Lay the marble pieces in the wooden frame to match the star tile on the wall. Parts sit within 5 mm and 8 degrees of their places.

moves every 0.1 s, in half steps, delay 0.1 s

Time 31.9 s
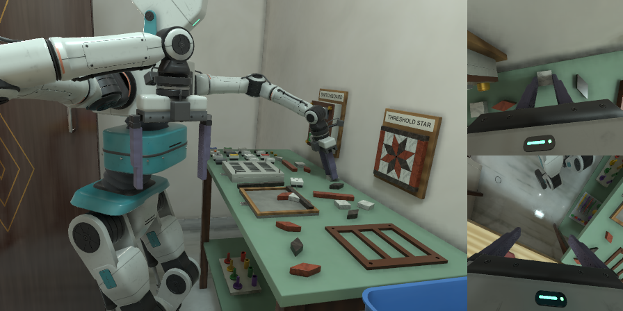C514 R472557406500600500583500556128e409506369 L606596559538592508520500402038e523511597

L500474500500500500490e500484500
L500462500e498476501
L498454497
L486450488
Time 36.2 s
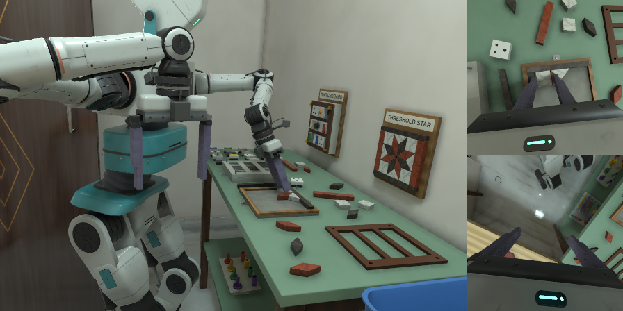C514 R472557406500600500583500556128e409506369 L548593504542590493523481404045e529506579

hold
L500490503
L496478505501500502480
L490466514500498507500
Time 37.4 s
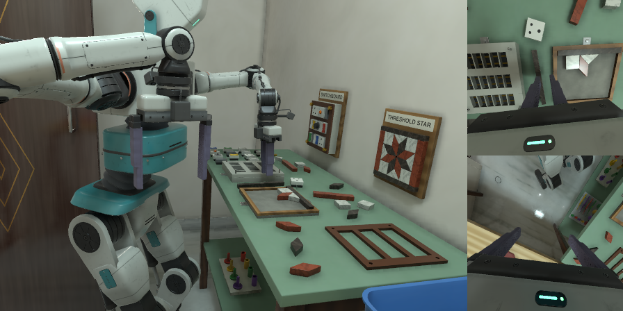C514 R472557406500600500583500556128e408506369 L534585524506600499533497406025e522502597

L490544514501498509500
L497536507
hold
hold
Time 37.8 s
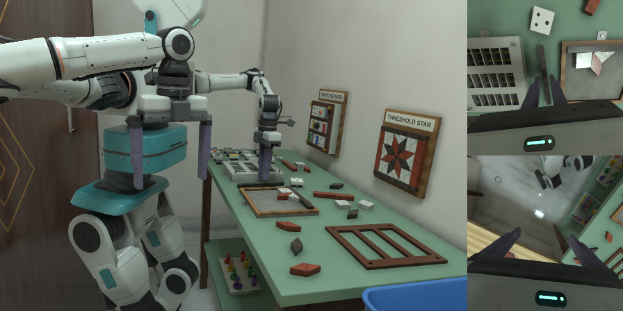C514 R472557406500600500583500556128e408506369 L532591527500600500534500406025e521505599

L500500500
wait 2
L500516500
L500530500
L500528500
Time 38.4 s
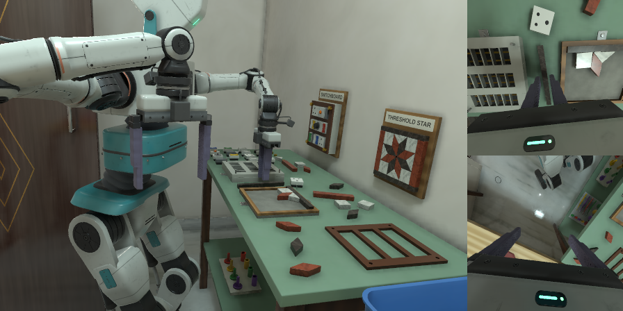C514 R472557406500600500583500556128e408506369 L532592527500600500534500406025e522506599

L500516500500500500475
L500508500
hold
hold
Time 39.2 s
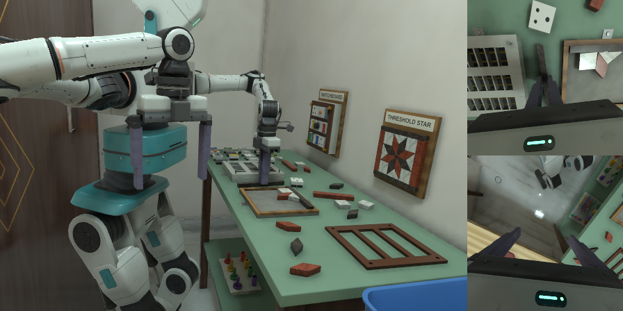C514 R472557406500600500583500556128e408506369 L532595527500600500534500406014e522507599

L499452498e496474501
L499444484500488500500e502470489
L497444471500474500500e509474474
L494464450500456500500e518476453
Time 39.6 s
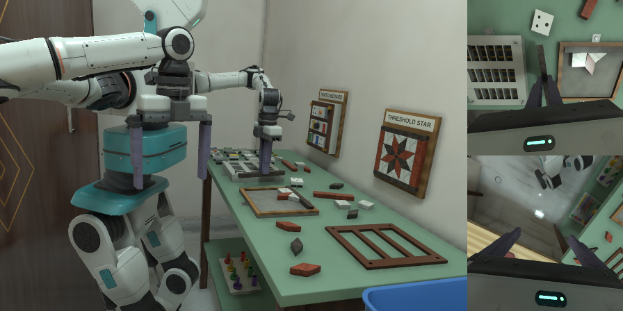C514 R472557406500600500583500556128e409506369 L532584524500600500540499408014e521503598

L493490431501440502500
L493498417500428500500
L491500411499420498500
L490500412497420500500e519490411
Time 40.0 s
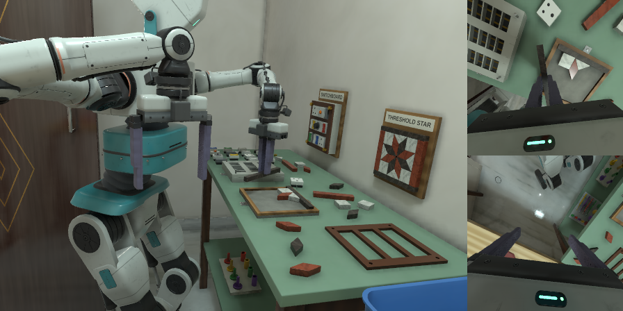C514 R472557406500600500583500556128e409506369 L531581509500600501578500438014e527499584

L490504419498426501500
L493526434498440501500
L494548450498454501500
L497538468499470498500
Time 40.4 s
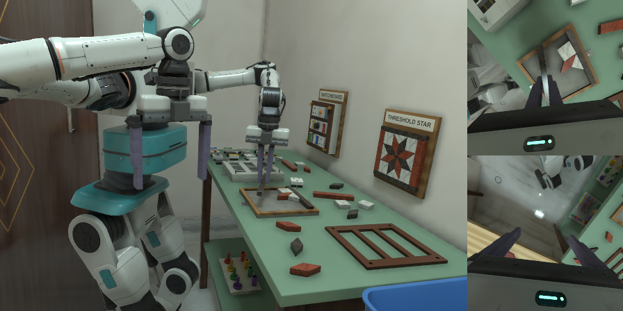C514 R472557406500600500583500556128e409506369 L529585492499600500599501484014e530499566

L499516481499484498500
hold
L500500500
hold
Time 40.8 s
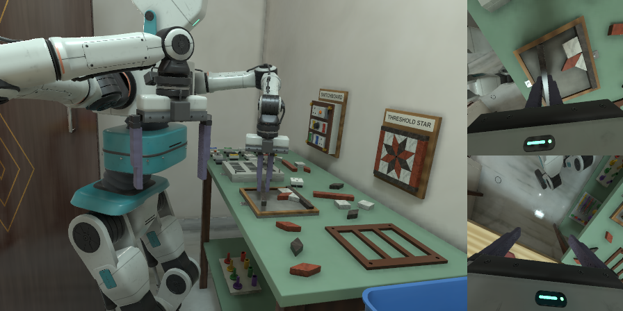C514 R472557406500600500583500556128e409506369 L528589489500600500600500495014e531502561

hold
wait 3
L500508500
L500518500500498500500
L500522500
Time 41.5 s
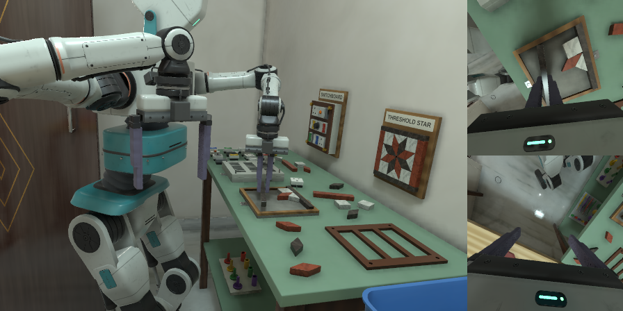C514 R472557406500600500583500556128e409506369 L528590489500600500600500495014e531502561

L497520500500498500500
L488512496500486500500e500498493
L477504494500472500500
L471500493500464500500
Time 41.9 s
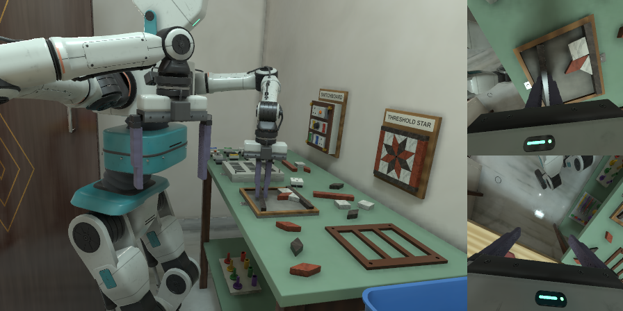C514 R472557406500600500583500556128e409506369 L527594488500600500600500504014e531504560

L471500493500466500500
L479500495500480500500
L489502498
L494502499
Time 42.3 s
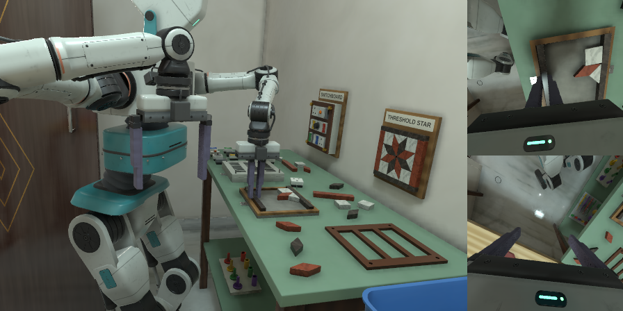C514 R472557406500600500583500556128e409506369 L521594487500600500597500523014e531503558

L497502500500500500510
L500500500500500500507
L500500500
hold
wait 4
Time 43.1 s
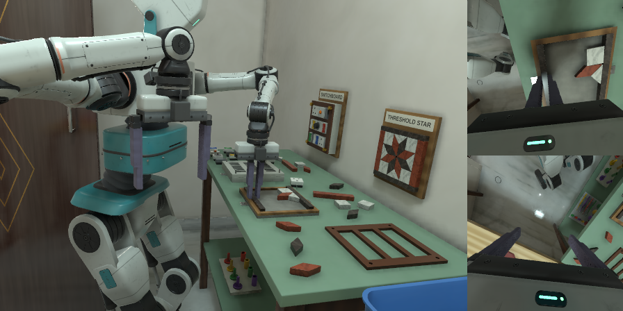C514 R472557406500600500583500556128e409506369 L521594487500600500597500523014e531504558

hold
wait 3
L500488500
L500472503500500500515
L498460518
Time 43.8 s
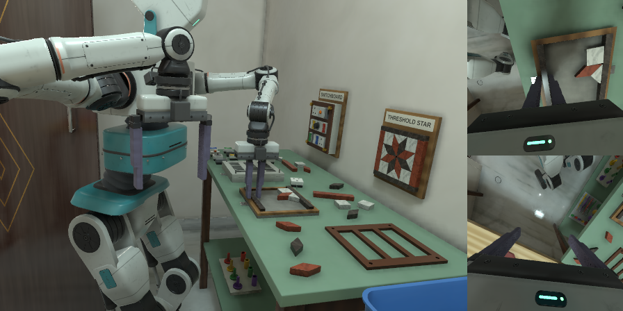C514 R472557406500600500583500556128e408506369 L521593487500600500597500523021e531503558

L497458541500498500500
L496470571500494500500e492474572
L495486594500494500500e487482592
L494496609501492502500e479494610
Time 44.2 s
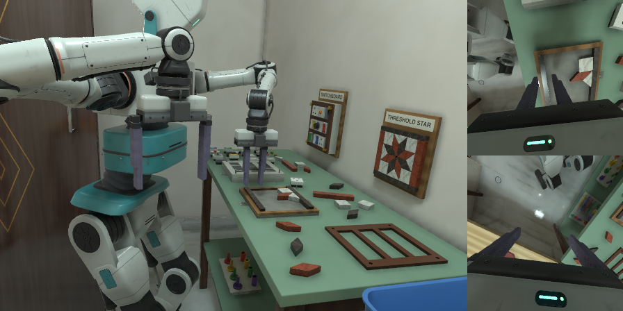C514 R472557406500600500583500556128e408506369 L520585496501600500597499525036e530498568

L492498621501492502500e467500623
L491496626501492502500e451506629
L491494626501492502500e436510628
L492496628503492500500
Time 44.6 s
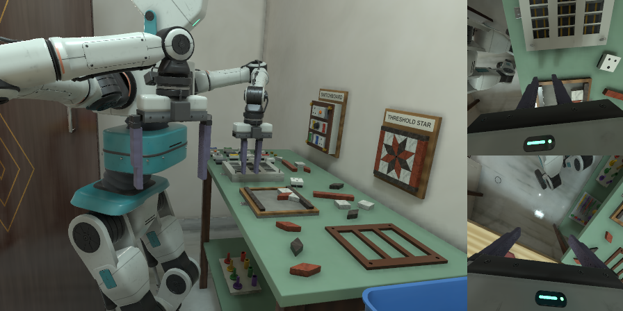C514 R472557406500600500583500556128e408506369 L519584522500600499595500531036e522498595

L493500627503492500500
L492502628503492500500
L493500629503492500500
L493500629503492500500
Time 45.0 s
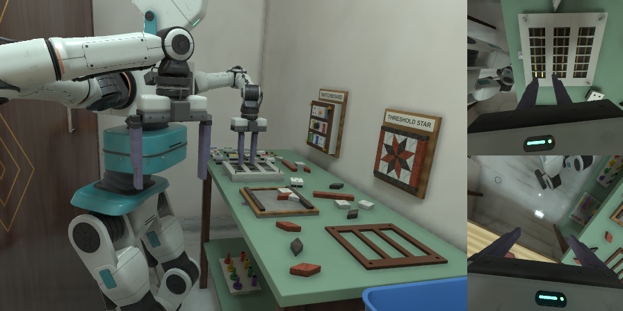C514 R472557406500600500583500556128e408506369 L517584550500600499593500537036e500505623

L495500628503492500500
L494500624503492500500
L494502617504492499500e381558518
L494502597504494499500
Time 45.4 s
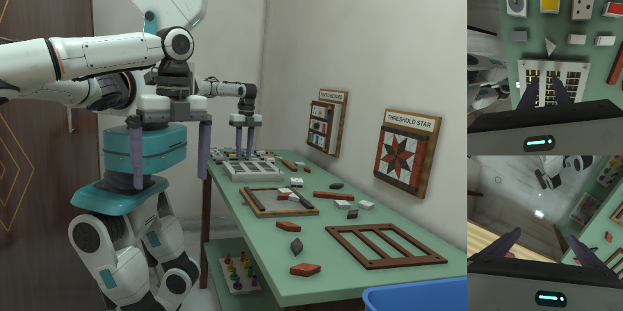C514 R472557406500600500583500556128e408506369 L515584577500600498591501542036e468519637

L497506573503496500500
L497528548504496502500
L499546527
L501536512
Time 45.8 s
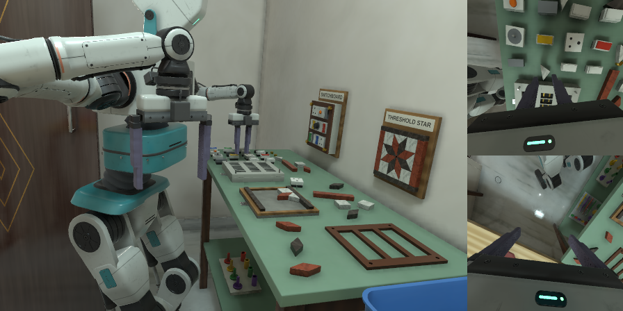C514 R472557406500600500583500556128e408506369 L513586593500600499589500546036e453526637

hold
L500500500
hold
hold
L500514500
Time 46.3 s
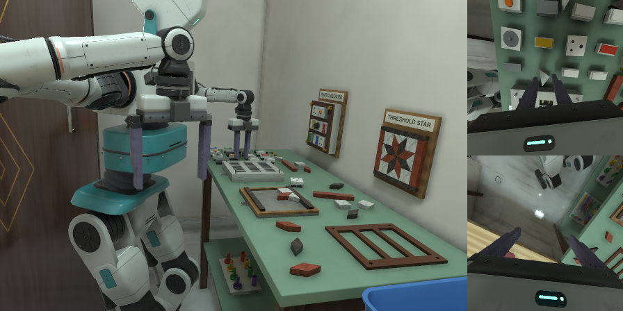C514 R472557406500600500583500556128e408506369 L513591595500600500589500546036e452526638

L500526500e496508501
L502524499e498506501
L502514499500500500464
L500506500
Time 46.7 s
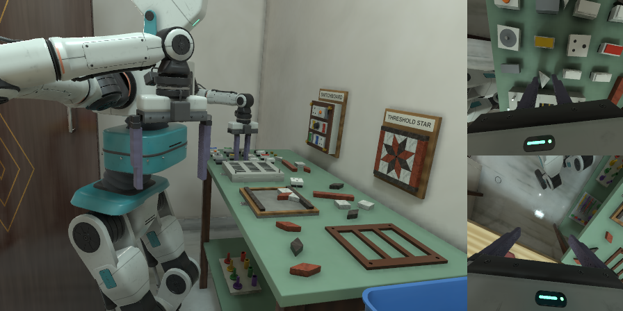C514 R472557406500600500583500556128e408506369 L513595595500600500589500546036e452526637

hold
hold
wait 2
L500498500
L500488500
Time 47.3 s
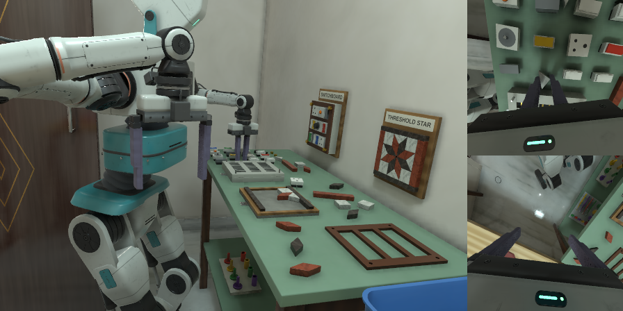C514 R472557406500600500583500556128e409506369 L514596595500600500589500546026e452526638

L500476500
L500464500
L499454496
L502446479500502500500
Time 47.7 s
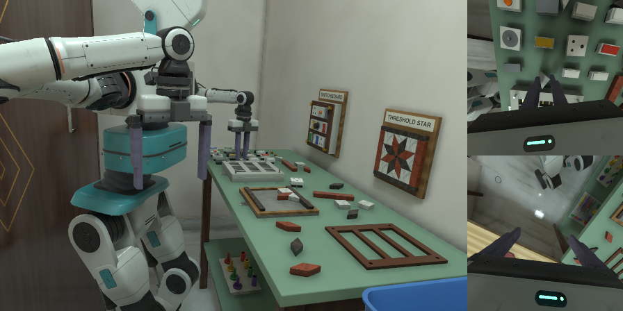C514 R472557406500600500583500556128e409506369 L514591595500600500589500546026e452526638

L506446459
L509466433500504500500e569482498
L512488406498506501500
L515498389498508501500
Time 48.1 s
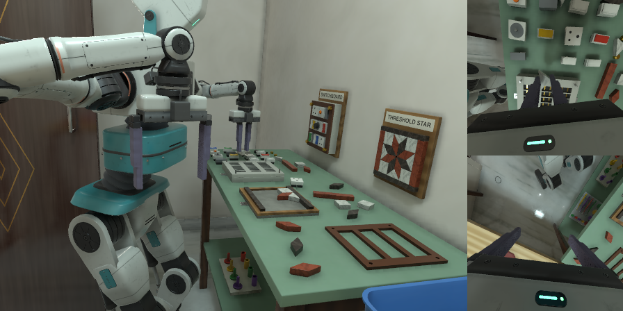C514 R472557406500600500583500556128e409506369 L515581586500600501590499545026e461523638

L514502378498508501500
L515502372497508500500
L515502372497510500500
L515500372497508500500
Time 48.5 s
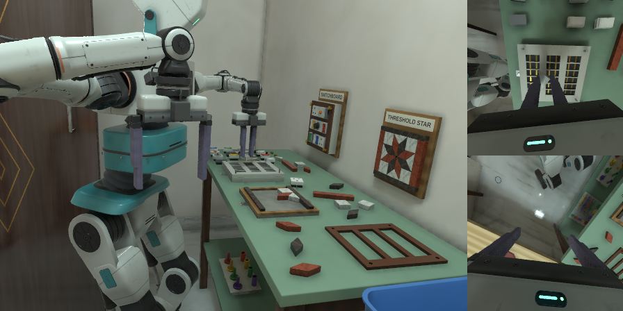C514 R472557406500600500583500556128e408506369 L518580560500600501592499539026e491508629

L517500371497508500500
L517500371496508501500e591464383
L517500371496508501500e574472380
L517500371497508500500e562484376
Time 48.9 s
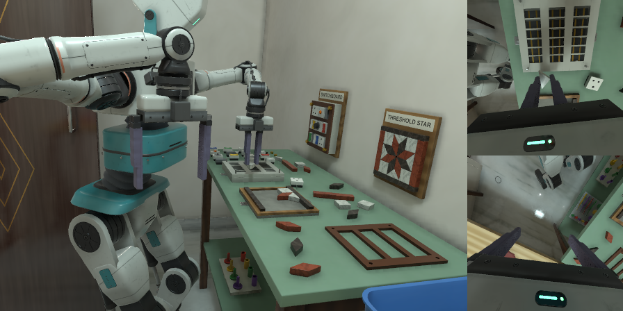C514 R472557406500600500583500556128e409506369 L522581532500600501594500533026e517497604

L517502371497510500500e549492375
L516514376497508500500e537504382
L515528385497508500500e527520388
L512532406497506500500e516522411
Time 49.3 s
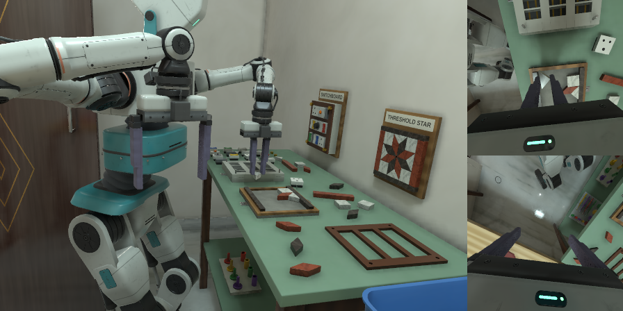C514 R472557406500600500583500556128e409506369 L525582505500600501596500527026e528495576

L511528429496504498500e507518434
L510520454
L504512475497502500500
hold
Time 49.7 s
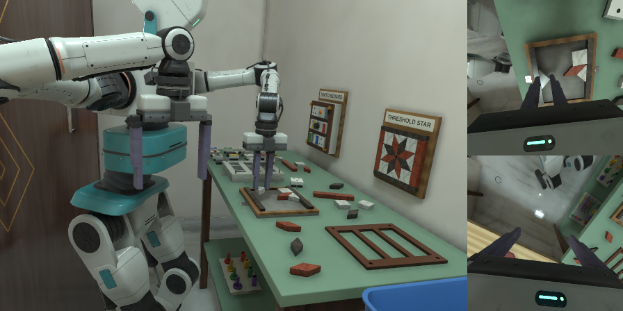C514 R472557406500600500583500556128e409506369 L527588488500600501597500524026e531499560

hold
L502500499
hold
L500500500
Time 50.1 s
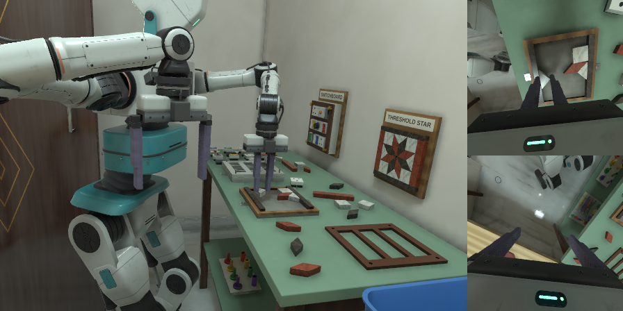C514 R472557406500600500583500556128e409506369 L527588487500600500597500523026e531500559

hold
hold
hold
L501512502499500508500
L501522502497500517500
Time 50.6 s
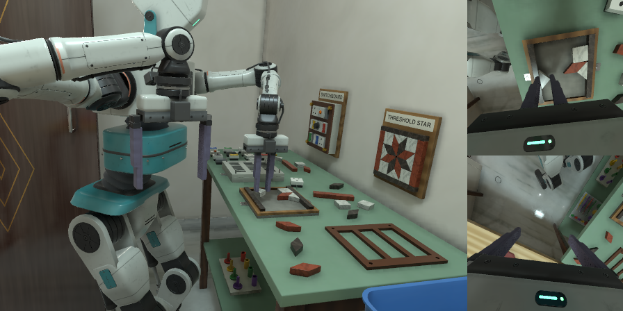C514 R472557406500600500583500556128e409506369 L527589487499600500597501523026e531500559

L502522499497500519500
L502516499495500518500
L500510500495500511500
L498506501498500504510
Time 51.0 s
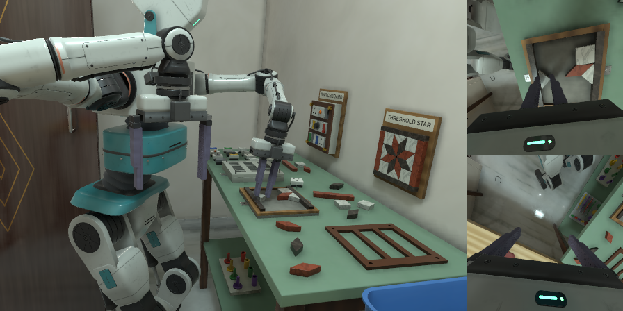C514 R472557406500600500583500556128e409506369 L528593487486599497596515523026e532506561

L500502500500500503507
hold
L500500500
L497500500
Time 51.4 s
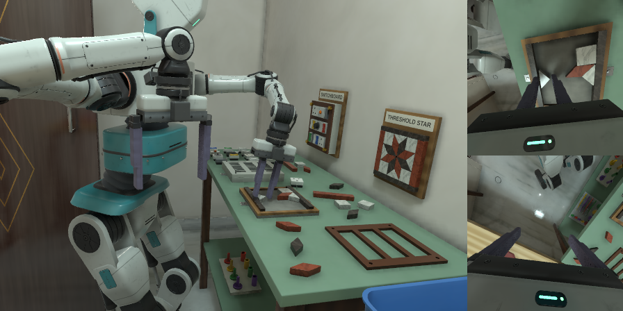C514 R472557406500600500583500556128e409506369 L528593487484599496596517523034e532508562

L494500499
L490500497
L492500499
L497500500
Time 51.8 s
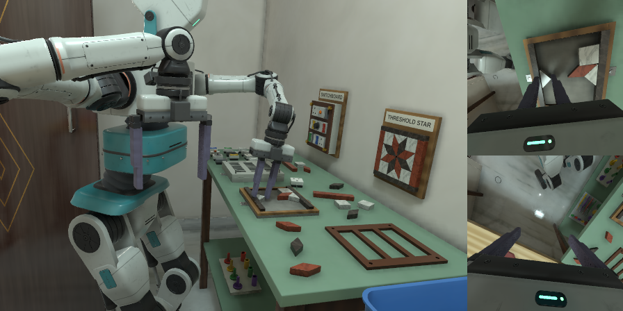C514 R472557406500600500583500556128e409506369 L526594487484599496596517523033e532507562

hold
hold
R517510503500510500460 L503490500
R539522507500520500460 L502480503
R562538512500530500460 L501478519500500497500
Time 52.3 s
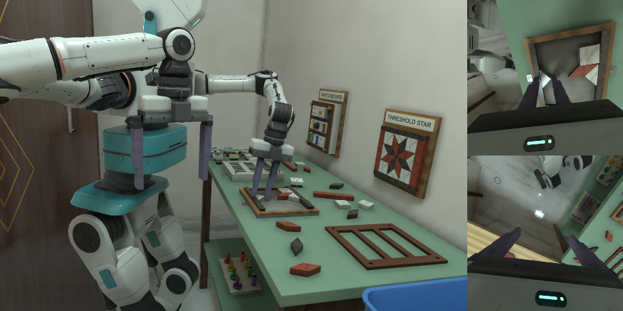C514 R473558406500600500585500553128e410505369 L526593487484599496596517523033e532507562

R584550515499540498460e580472503 L497476541
R597558517499548498460e593472508 L495462567502500496500
R609562519500552497460e605482517 L494450589502500496500e483464587
R611566520500554497464e609494524 L492442608501500494500e470460607
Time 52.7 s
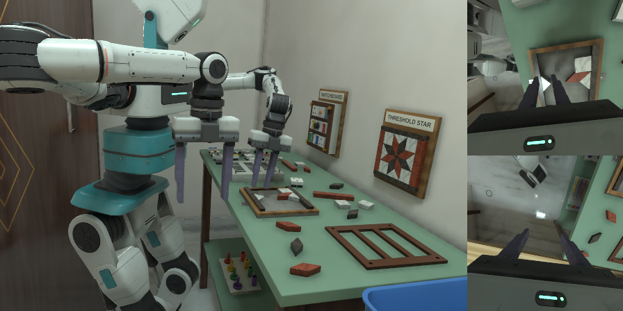C514 R490568409499600499596501526073e427500370 L526586496486599496596514523033e530503571

R614566520500556497500e607502530 L492436618503500493500
R614554520500556497500e602508538 L490434622504500495500
R613542519500556497500e598510546 L490432622504500495500
R609530519500554497500 L491432623504500495500
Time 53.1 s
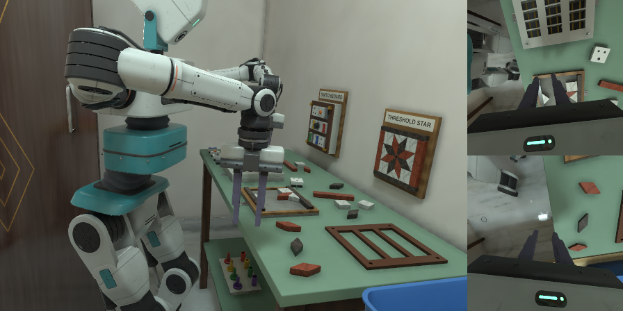C514 R515582414499600500599501484037e452500377 L524572521492600497597509523033e521495597

R601522519499550498500 L491436623504502495500
R584522515498540497500 L490450619504502495500
R563522510499530496500 L491468609504500495500
R541516506500520497500 L491484589504500495500
